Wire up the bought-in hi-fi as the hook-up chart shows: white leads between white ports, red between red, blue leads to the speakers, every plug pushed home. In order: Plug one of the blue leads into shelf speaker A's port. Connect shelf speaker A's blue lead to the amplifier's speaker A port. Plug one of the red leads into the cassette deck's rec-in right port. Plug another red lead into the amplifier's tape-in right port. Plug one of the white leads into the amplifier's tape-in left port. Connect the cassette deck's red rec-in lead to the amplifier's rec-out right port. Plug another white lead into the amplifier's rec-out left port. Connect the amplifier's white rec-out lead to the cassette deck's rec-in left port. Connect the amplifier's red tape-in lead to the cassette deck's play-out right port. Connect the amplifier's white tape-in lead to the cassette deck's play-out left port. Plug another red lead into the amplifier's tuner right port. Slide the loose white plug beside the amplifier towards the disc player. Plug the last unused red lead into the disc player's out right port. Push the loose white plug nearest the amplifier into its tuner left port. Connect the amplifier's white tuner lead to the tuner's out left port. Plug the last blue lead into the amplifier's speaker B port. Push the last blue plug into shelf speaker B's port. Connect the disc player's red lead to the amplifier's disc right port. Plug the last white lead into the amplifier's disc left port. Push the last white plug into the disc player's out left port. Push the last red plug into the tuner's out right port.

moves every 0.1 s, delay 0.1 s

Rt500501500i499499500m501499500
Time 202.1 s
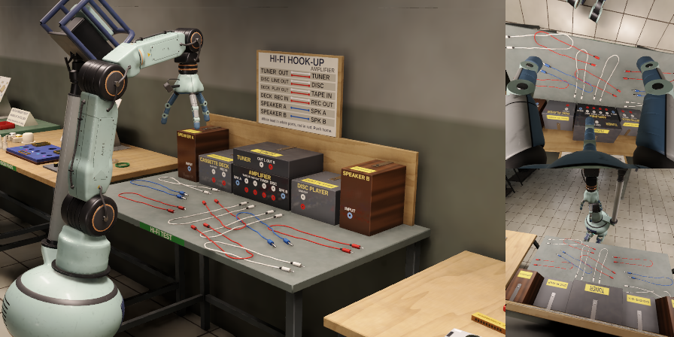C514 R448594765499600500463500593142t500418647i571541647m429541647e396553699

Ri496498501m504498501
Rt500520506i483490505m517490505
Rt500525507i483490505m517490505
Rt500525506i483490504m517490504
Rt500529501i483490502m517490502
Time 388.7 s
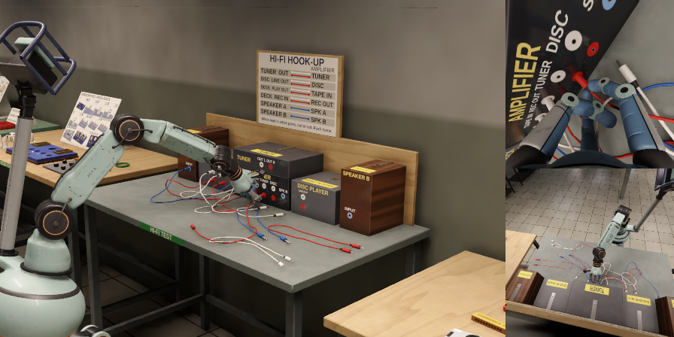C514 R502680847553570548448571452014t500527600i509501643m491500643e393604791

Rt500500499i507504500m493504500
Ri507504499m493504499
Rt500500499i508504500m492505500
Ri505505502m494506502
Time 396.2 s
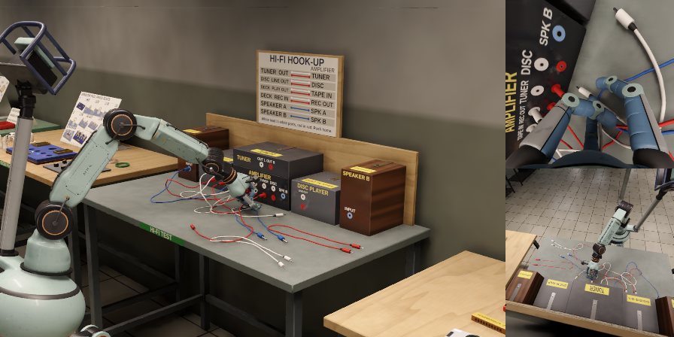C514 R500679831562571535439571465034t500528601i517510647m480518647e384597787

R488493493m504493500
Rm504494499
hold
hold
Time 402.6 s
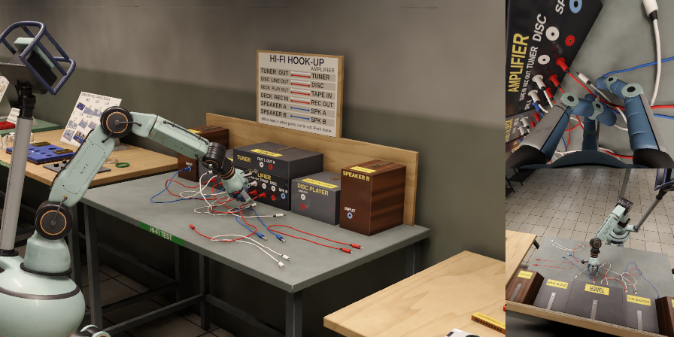C514 R494677832544577547447564445029t500528602i517510647m483510646e388599786

R507501518481499517500
R506503517480499517500
R505509512485500512500
R504516507493500506500
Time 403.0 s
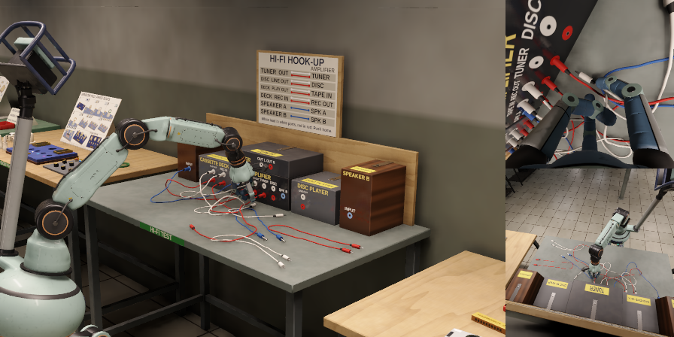C514 R496678839522595524436532430029t500528602i517509647m483510646e402615794

R502517504498500502500
R501515502
R500512501
R500509501
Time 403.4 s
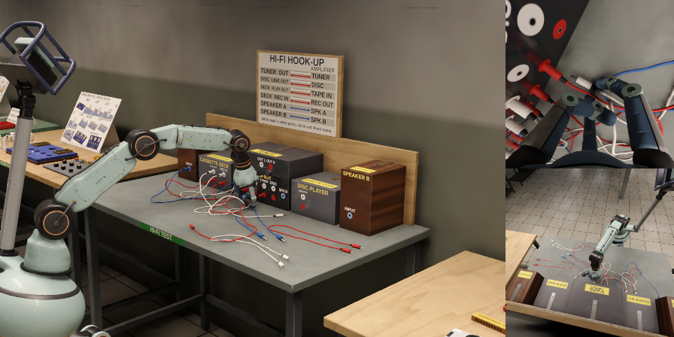C514 R496685841519596520435527429028t500528602i517509647m483510646e404618796

R500507501
Ri500502501m500501502
R501506501i501504502m500502503
Ri501506503m501503503
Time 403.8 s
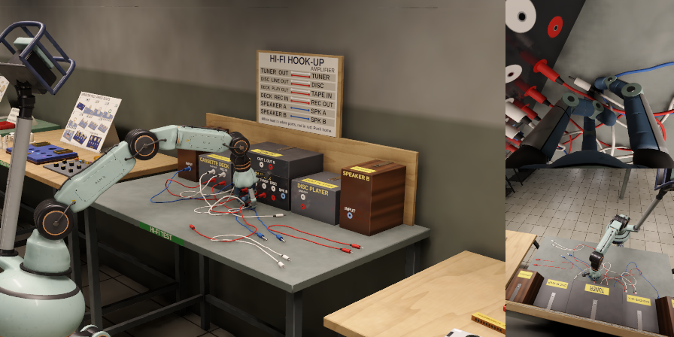C514 R496685841519596520435528429027t500528602i516508646m484508646e404618796

Ri494502502m508498501
Ri484493492m515492492
Ri485493492
Ri492496495m506496495
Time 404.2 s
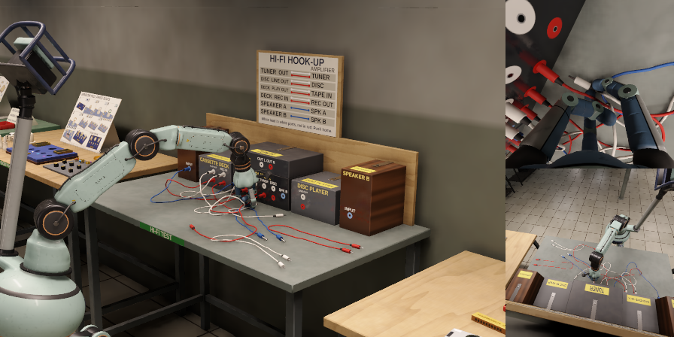C514 R496686841519596520435528429014t500528603i509503643m492502643e404619796

Ri498502500m505500498
Ri499503501m506500498
Ri500503501m506499497
Rt500500498i501502501m506498497
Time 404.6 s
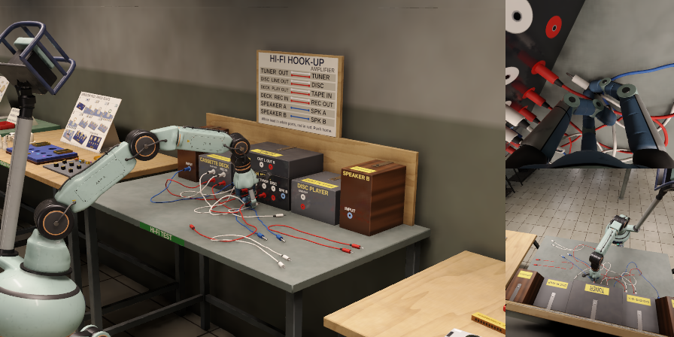C514 R496686841519596520435528429014t500528603i509503643m492502643e404618796

Rt500500497i502502501m505497497
hold
hold
Rm506497496
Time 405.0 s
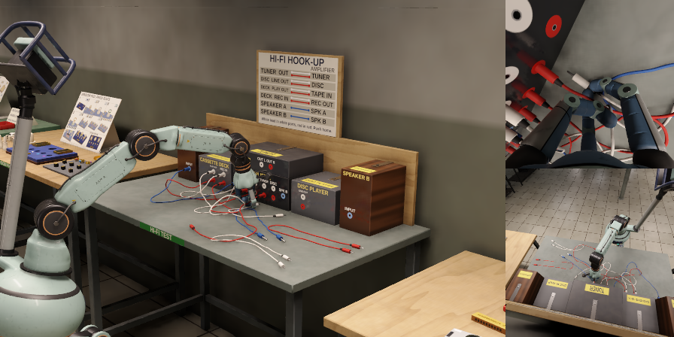C514 R496687841519596520435528429014t500528600i510502643m493500643e404618796

Rt500500501m508497495
Rt500500502m509496494
Rt500500502
Rt500500502i500502501m508497495
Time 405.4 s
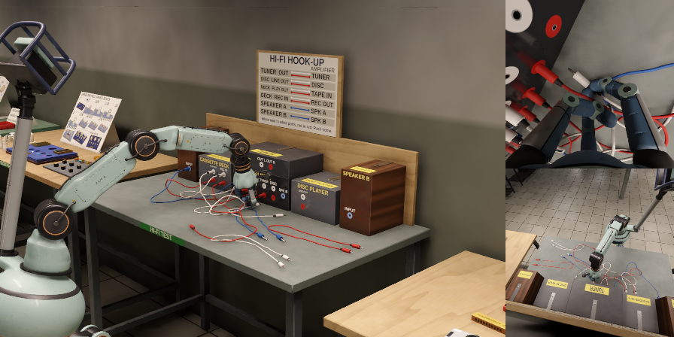C514 R496687841519596520435528429013t500528601i511502643m495498641e404618796

R501500499m509498494
R503497497t500500498
R508495493i498501500m510498494
R515496487502500499500i492497496
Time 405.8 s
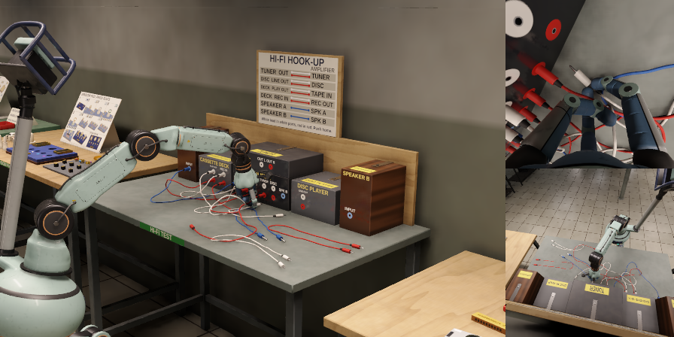C514 R498685839519596520435528429015t500528600i514504645m497498640e405619795

R519498482503500498500i488495493m508498495
R518500481502501498500
R517501481502501497500
R517501481502502497500
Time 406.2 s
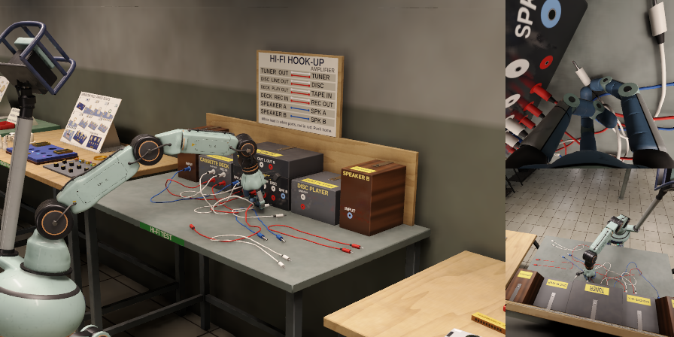C514 R506685832522595524435532431014t500528600i511502643m496495640e409622791

R515501483502502498500
R512501486502501498500t500500503m510499494
R508501491t500500502m511498492
R503500496t500500499m512497491
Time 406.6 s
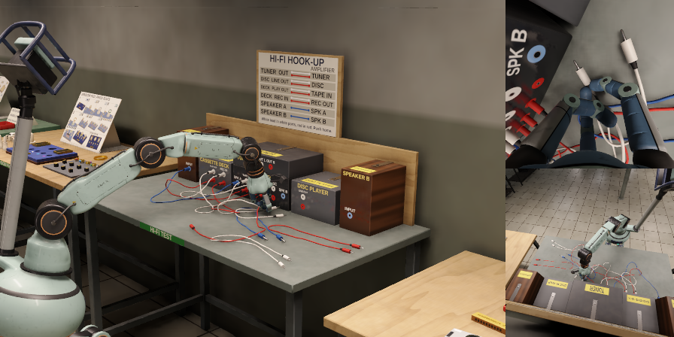C514 R511686826525593526435536433014t500528602i511502642m496495639e411624788

R501500499500501500500
Ri492497496m512498492
Rm510499494
Rt500500501i495497497m506499496
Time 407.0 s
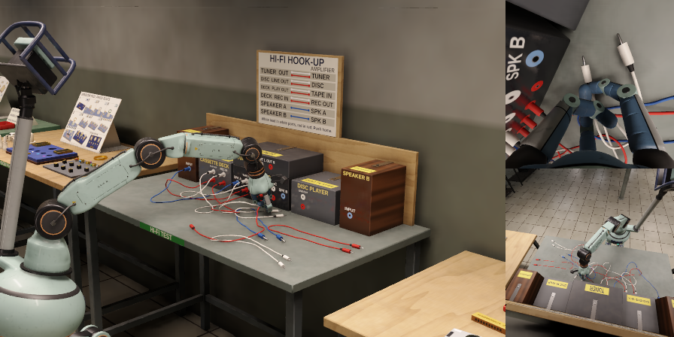C514 R511686825525593525434536434014t500528599i506502641m504490632e411624788

hold
Rt500500501m504500497
Rt500500502
Ri509507506m495511509
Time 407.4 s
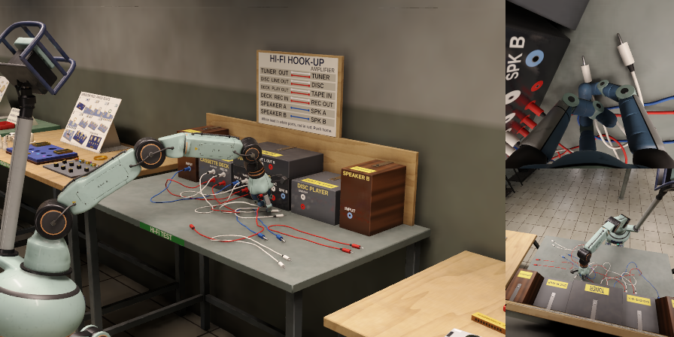C514 R511686825525593525434536434014t500528601i504501640m507489630e411624788

Ri512509507m490513511
Rt500500499m490513511
Rt500499498m488510508
Ri508504503m488508506
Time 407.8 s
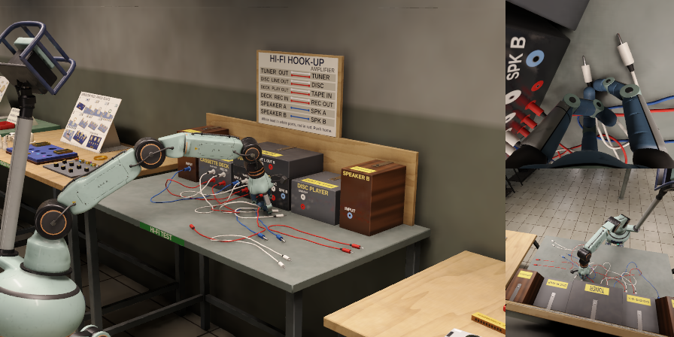C514 R511685825525593525434536434016t500528601i514508645m496502642e411624788

Rt500500499i510506503m487508505
Ri512507504m488507504
Rt500500501i512508504m490506503
Rt500500501i509507504m488508504
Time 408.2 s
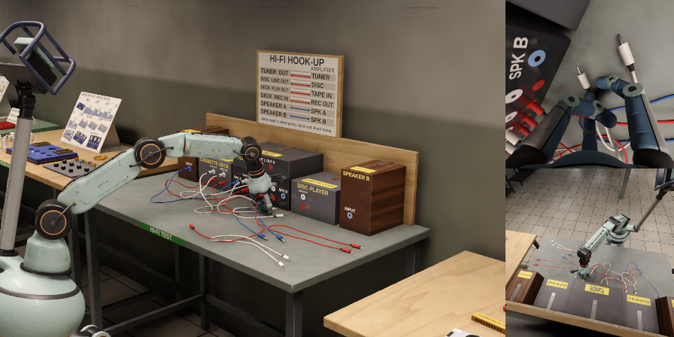C514 R511685825525593525434536434028t500528600i519510647m485508646e411624788

Rt500500502i506506504m487509504
Rt500501502i502505503m488509504
Ri499504502
Ri496503500m495507504
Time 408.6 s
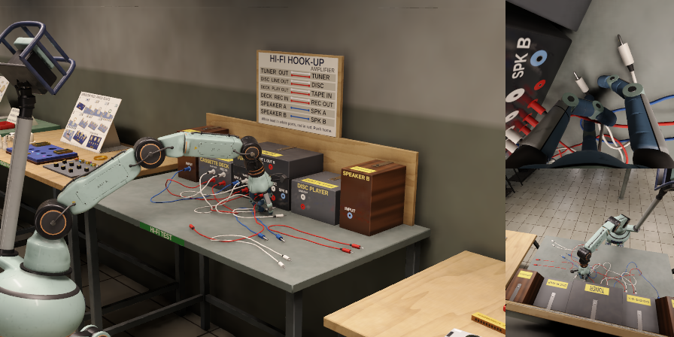C514 R511684825526593525434536434033t500528602i519511648m479511647e411624788

Ri494501498m500506503
Ri493500496m504505502
R500504501i495498496m506504501
R499499501i500498499m508505500
